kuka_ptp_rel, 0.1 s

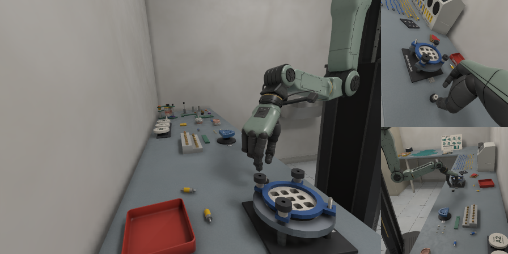R joints 3 -6 110 10 -68 -16, 532 29 72, 0 0 -100, 98 22 0, 19, tips 19 30 148, 20 83 150, 8 53 89, -13 48 80. Torso joints 748. Camera 929 355 317, -44 -86 -25, -88 48 -8

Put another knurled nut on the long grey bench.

PTP_REL {A1 -2.62, A2 0.66, A3 1.26, A4 -5.22, A5 -1.76, A6 8.32}
GRIP(19.6)
